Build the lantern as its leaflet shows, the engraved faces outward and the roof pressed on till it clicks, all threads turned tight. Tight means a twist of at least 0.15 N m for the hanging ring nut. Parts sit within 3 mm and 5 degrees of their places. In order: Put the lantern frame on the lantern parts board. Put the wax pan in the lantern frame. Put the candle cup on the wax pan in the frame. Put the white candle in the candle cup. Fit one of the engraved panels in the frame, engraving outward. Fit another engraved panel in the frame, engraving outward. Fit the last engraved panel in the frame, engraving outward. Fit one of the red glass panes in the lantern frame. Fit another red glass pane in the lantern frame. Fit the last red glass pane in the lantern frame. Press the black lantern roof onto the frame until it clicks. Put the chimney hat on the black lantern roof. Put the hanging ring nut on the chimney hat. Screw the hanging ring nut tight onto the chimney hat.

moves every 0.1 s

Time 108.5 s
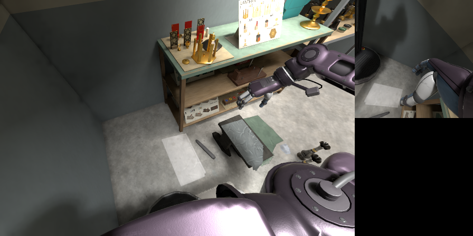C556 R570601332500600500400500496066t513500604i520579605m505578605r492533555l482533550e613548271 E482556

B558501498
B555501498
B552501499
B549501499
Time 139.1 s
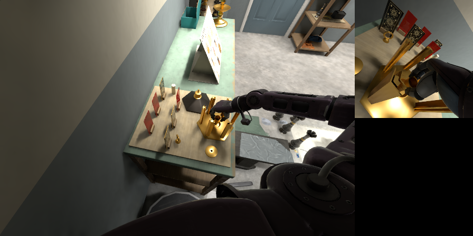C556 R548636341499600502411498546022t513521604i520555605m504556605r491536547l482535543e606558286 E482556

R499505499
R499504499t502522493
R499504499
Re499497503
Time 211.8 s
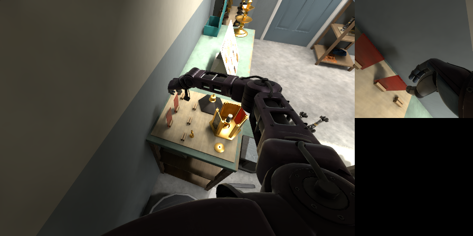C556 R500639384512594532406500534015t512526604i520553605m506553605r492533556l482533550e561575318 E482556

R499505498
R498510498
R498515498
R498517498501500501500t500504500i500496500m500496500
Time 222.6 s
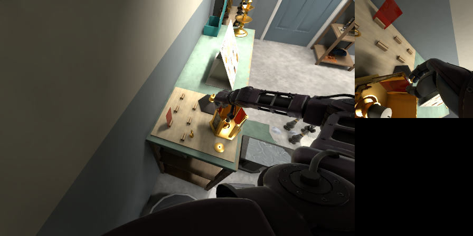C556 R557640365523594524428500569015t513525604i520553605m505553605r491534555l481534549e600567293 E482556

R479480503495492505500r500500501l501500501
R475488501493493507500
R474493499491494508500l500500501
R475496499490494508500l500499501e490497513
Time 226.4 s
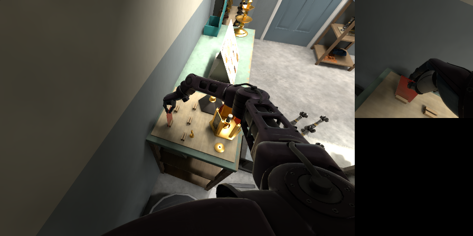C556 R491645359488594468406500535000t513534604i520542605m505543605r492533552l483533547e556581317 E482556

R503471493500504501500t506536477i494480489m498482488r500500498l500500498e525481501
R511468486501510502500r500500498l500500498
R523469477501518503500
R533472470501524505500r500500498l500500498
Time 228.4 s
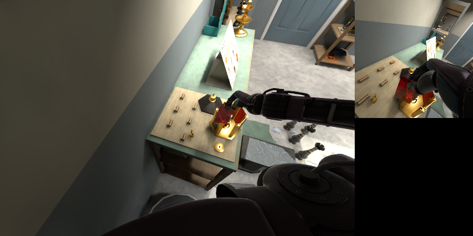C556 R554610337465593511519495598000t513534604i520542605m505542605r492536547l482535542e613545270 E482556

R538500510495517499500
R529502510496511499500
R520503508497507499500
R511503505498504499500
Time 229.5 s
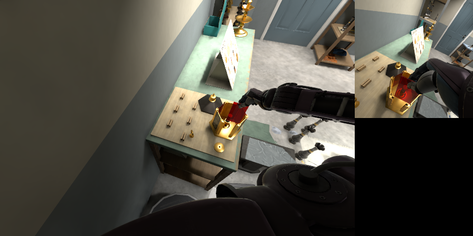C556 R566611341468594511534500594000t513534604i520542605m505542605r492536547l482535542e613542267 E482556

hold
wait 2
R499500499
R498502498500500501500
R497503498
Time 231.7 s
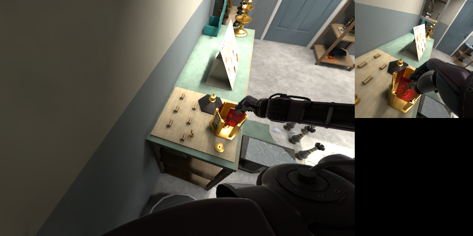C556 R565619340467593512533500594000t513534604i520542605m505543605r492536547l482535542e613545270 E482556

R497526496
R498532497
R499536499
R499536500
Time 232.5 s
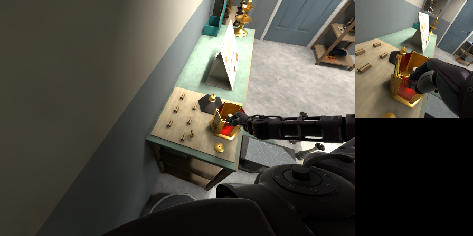C556 R565644338466593512533500595000t513534604i520542605m505543605r492536547l482535542e609557279 E482556

R499503499
hold
hold
Rt503520491i497489495m499491495
Rt500499500i500499500m500499500
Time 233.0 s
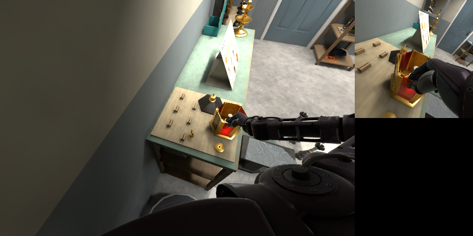C556 R565645338466593512533500594000t513533604i522542605m505543605r492536547l482535542e609558280 E482556

Rt500498500i499502500m500502500
Rt500497500i499505500m500504500
Rt500493500i500511500m500509500r500500501l500500501
Rt499493500i499511499m500510500r500498505l501498504
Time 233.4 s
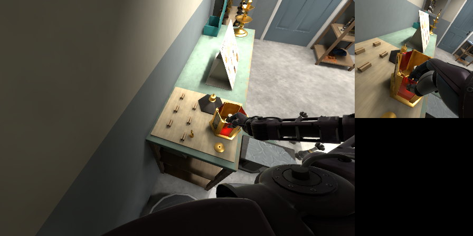C556 R565645338466593512533500594010t513527604i521550605m505550605r492536547l482535543e609558280 E482556

Rt499496500i499506500m500506500r500499504l500499503
Ri499501500l501498503
R499495500t500501500r500500502l500500504
R499488500
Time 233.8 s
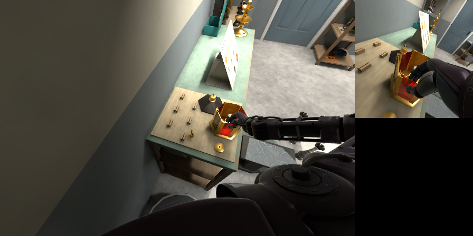C556 R565644338466593512533500594016t513525604i520553605m505554605r492534552l482533548e609558279 E482556

R498481506500499500500t500488500i500512500m500512500r500500502
R496477515499498500500t500485500i500515500m500515500r500500502
R494478528498498499500
R492481542498498497500r500500502
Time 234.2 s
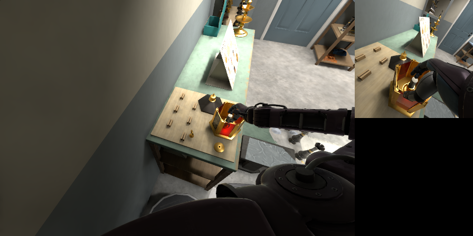C556 R563636346467594509531501595043t513512604i520567605m505568605r492534554l482533549e609555279 E482556

R490489551498498496500e486511527
R490496554498499494500l501499501e479514535
R490502555498500492500e473517539
R491509553498502491500r500499500
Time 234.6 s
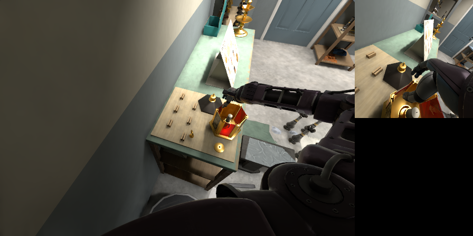C556 R560635368475597506530502595045t513510604i520568605m505569605r492534555l482532550e602561292 E482556

R490513552497503489500
R489517550496503487500
R488518544496503486500
R489519535497503487500
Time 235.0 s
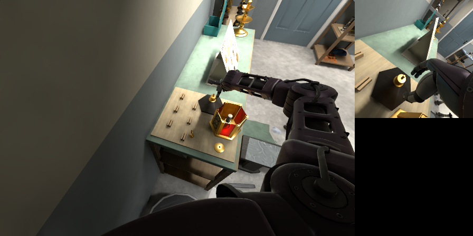C556 R557641385489599501533503594045t513510604i520568605m505569605r492533555l483532550e584569308 E482556

R491517525499503490500
R494514515500503493500
R497509507500502495500
R499504502
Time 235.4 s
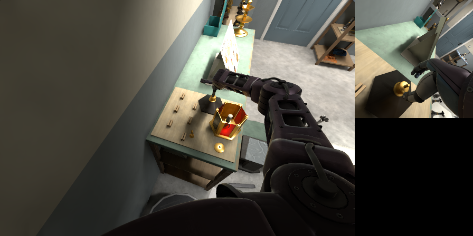C556 R555647394500600499536501593045t513510604i520568605m505569605r492533555l483532550e571574315 E482556

hold
hold
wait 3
R500499498
hold
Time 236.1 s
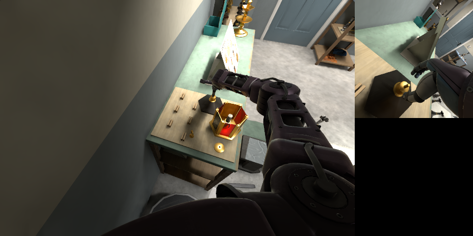C556 R555647394500600499537500593045t513510604i520568605m505569605r492533555l483532550e571574315 E482556

R500499498
hold
hold
hold
R499506498
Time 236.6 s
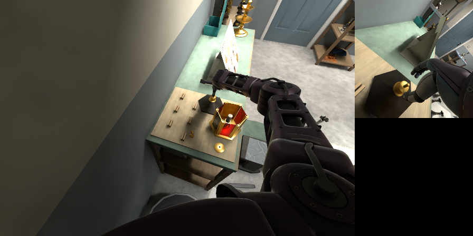C556 R555647393500600499537500593045t513510604i520568605m505569605r492533555l483532550e571574315 E482556

R499513498501501500500
R500520499
R499522499t500505500i500495500m500495500
R499520498
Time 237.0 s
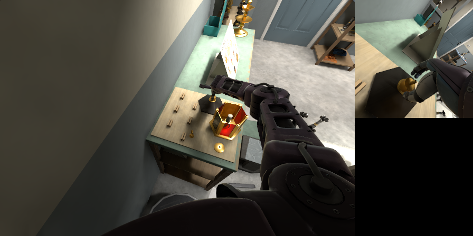C556 R555655393500600500537500593041t513513604i520566605m505566605r492533555l483532550e567578315 E482556

R499515498t500505500i500495500m500495500
R500507499t500504500i500495500m500495500
Rt500504500i500495500m500495500
Rt500504500i500495500m500495500
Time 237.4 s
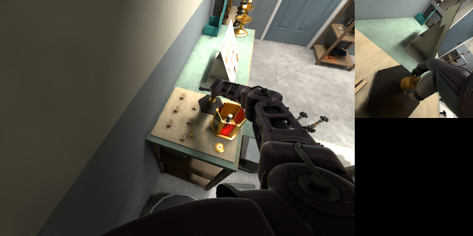C556 R555658393500600500537500593030t513518604i520560605m505560605r492533555l483532550e564581315 E482556

Rt500504500i500495500m500495500
Rt500501500i500499500m500499500
Rt500507499i499497499m500497499l500501499
Rt501514497i499493498m500494498r500500498l500500498
R499495498t501518495i499491498m500492497e503494502
R499487499i499491498r500500497l500500498
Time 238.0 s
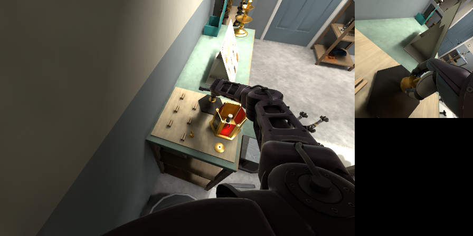C556 R555658393500600500537500593025t513520604i520558605m506558605r492533553l482533548e564580315 E482556

R499476499t501518495i499489498m499490497l501500498
R498465498501500500500i499489497r500500498
R497454497502500500500t502517495r500500498l500500498
R496447496
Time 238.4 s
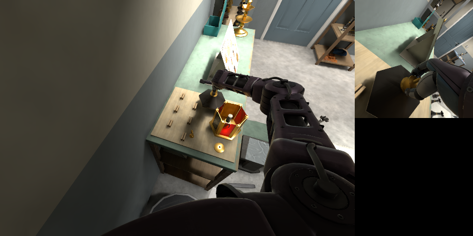C556 R554643393500600502538498593025t513520604i520557605m505557605r492533551l483533546e572573314 E482556

R496444494501500500500t502518495r500500498l500500498
R496442492501500500500e523472493
R497448482501500500500e525474490
R500461466i498491498m500492497r499501498l500501499e531479482
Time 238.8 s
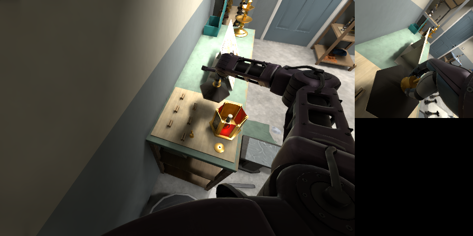C556 R553622388500600504538496593025t513519604i520557605m505557605r492533549l482533545e582563311 E482556

R504476453499500500500e533486477
R508489447e533490473
R514498446498499500500
R521503449498497500500r500501499l500501499
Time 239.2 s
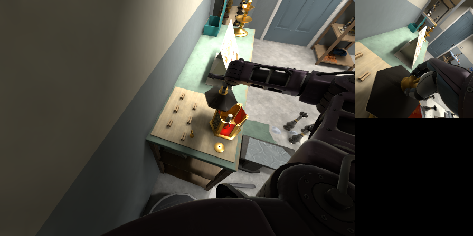C556 R558618368500600503537497593025t513519604i520557606m505557605r491534548l482534544e595558301 E482556

R526505456498496500500
R526504464499496500500
R522503474498496500500
R516502482
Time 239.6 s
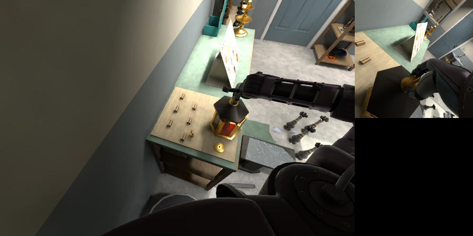C556 R568620355500600501532499595025t513519604i520557606m505557605r492535547l482535543e605555288 E482556

R509501490
R503500496r500501500
hold
hold
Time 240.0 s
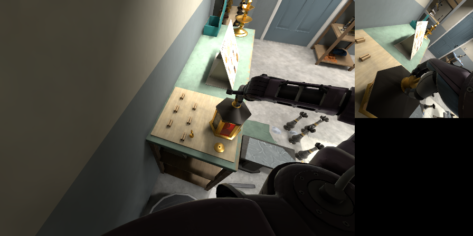C556 R569621353500600501531499595025t513519604i520557606m505557605r492536547l482535543e607554285 E482556

R499498499
hold
R499500499500499500500
R499503499
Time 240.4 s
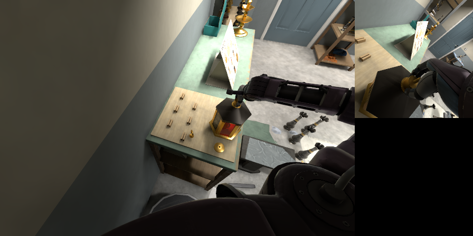C556 R569621353500600500531500595025t513519604i520557606m505557605r492536547l482535543e607554285 E482556

R500505499500499501500
R499505499
R499504499
R499504499
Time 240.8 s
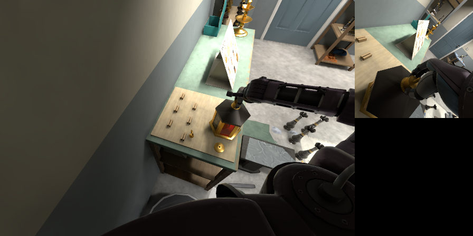C556 R569624353499600500530500595025t513519604i520557606m505557605r492536547l482535543e607554285 E482556

R499504500
R499504500
R499504499
R499503499
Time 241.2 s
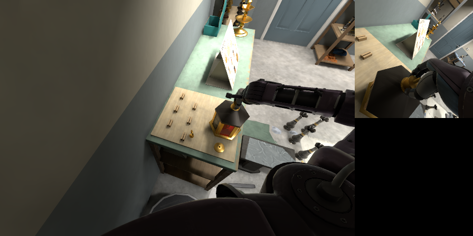C556 R569626353499600500530500595025t513519604i520557606m505557605r492536547l482535543e606555285 E482556

R499501499
hold
hold
R499504499t500518495
R499507499
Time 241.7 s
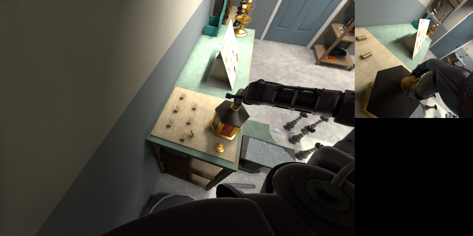C556 R569626353499600501530500595025t513519604i520557606m505557605r492536547l482535543e606555286 E482556

R499510499
R499513499
R499515499
R500516499t503518495
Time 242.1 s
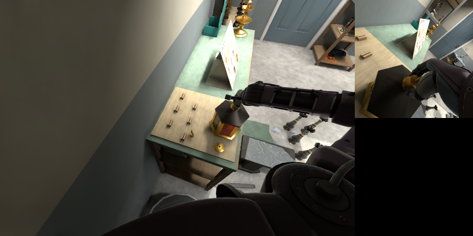C556 R570628354499600502530499595025t511520604i520557605m504557604r492536547l482535543e606556287 E482556

R500515499
hold
hold
R499510499t502514497i499493498m500494499
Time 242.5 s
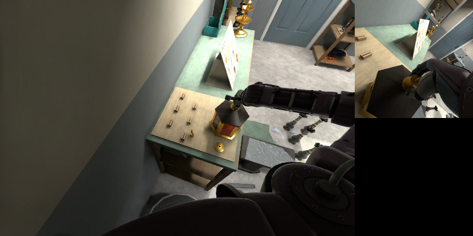C556 R570628355499600503530498595025t511519604i520557605m504557604r492536547l482535543e607556288 E482556

R499506499t501505500i500498500m500498500
R499503499t500499500i500501500m500501500
R499500499t500497500i500503500m500503500
Rt500495500i500505500m500505501
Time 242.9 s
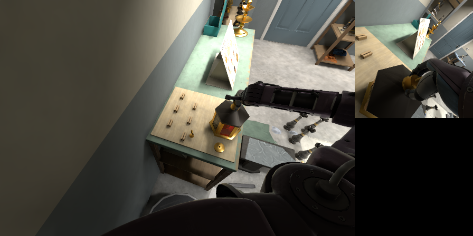C556 R570628353499600501530499595029t511517604i520559605m504559604r492536547l482535543e606556286 E482556

R499498499t501491500i500512500m500511501r500500503l500500502
R499491499t501494500i500509500m501508501r500499503l500499503
R499482499i500505500r500499506l501498505
R499472499r500499504
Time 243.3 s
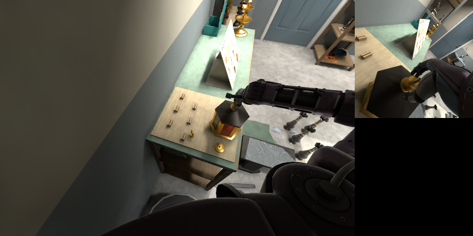C556 R570625353499600500530500595045t512510604i520569605m505568605r492535551l482533546e607555285 E482556

R497466497500499500500t501495500i500504500m500505500r500500503l500500502
R488469487499494503500t501490500i500510500m500511500r500500502l500500502
R479478475498489506500
R474495464499481507500
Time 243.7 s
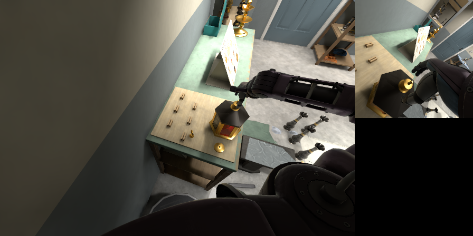C556 R565613348495600499523502597062t513502604i520577606m505577605r492534554l482533549e609551280 E482556

R474511458500476507500r500499501
R479525455501475504500
R485532456501477500500
R490540461502478496500
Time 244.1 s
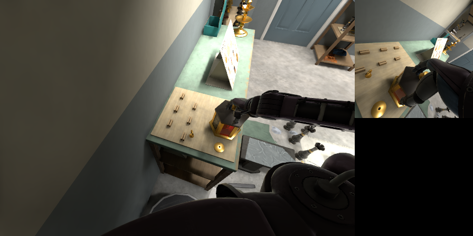C556 R557621332491600498490501600066t513500604i520579606m505579605r492533555l482533550e612549272 E482556

R493545467503477493500
R495550476503475493500
R497554485502473494500
R499554493501472497500
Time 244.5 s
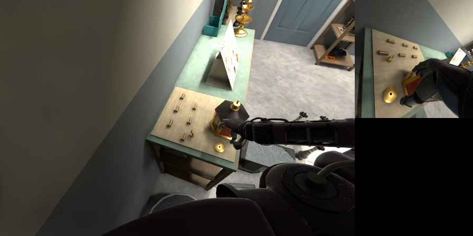C556 R555641322500600501457499590066t513500604i520579606m505579605r492533555l482533550e611554276 E482556

R501553497500473499500
R502546500499476500500e488521520
R501538501499480501500e488520517
R500526502499486501500
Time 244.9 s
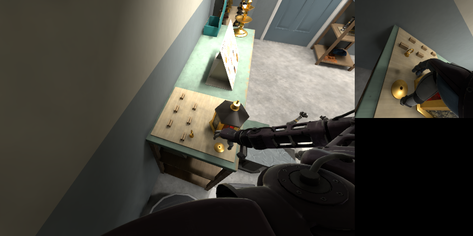C556 R556660321500600501429499570066t513500604i520579606m505579605r492533555l482533550e606563284 E482556

R500518500499491500500
R500509500
hold
hold
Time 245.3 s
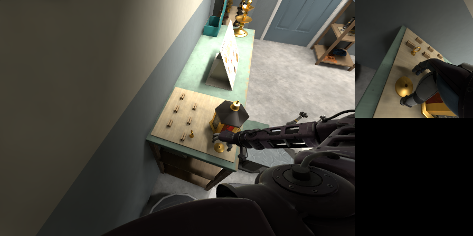C556 R557666321500600500423500564066t513500604i520579606m505579605r492533555l482533550e605567285 E482556

hold
hold
hold
R498499501
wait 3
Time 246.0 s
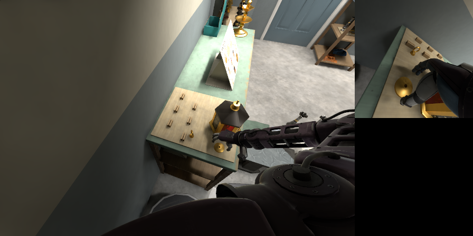C556 R556666321500600500423500564066t513500604i520579606m505579605r492533555l482533550e605567285 E482556

R498504501500499500500
R498510501
R499515500500500499500
R499516499t500507500i500496500m500495500
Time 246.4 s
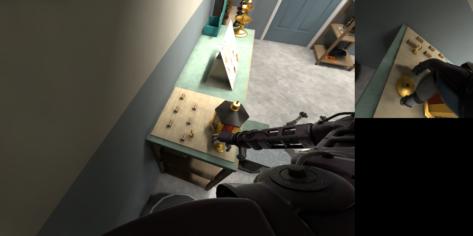C556 R556669322500600500423500564066t513500604i520579606m505579605r492533555l482533550e604570285 E482556

R499514500
R499510500t500506500i500496500m500495500
R499505500t500505500i500496500m500495500
Rt500505500i500496500m500495500
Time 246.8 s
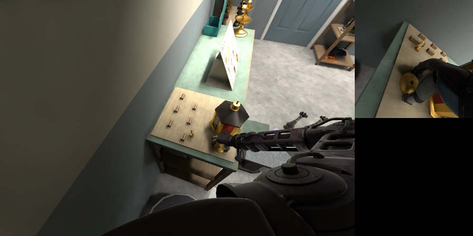C556 R556673322500600500423500564054t513507604i520574605m505573605r492533555l482533550e603574284 E482556

Rt499500500i500496500m500495500
Rt500499500i500495500m500495500
Rm500498500
Ri500495500m500501500
Ri500495500
hold
Ri500495500
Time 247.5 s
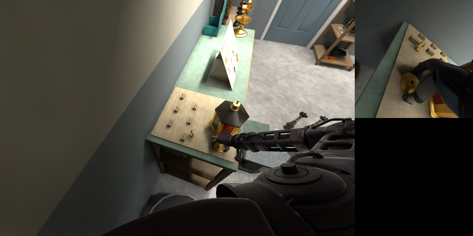C556 R556673322500600500423500564050t513508604i520569605m505571605r492533555l482533550e603574284 E482556

hold
Ri500495500
hold
Ri499495500
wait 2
R500494499t500505500i500498500m500498500
R499485499t500510500i500496500m500496500r500501498l500500499
R498473499501504499500t501514499i500495499m500494499r500500497l501500498
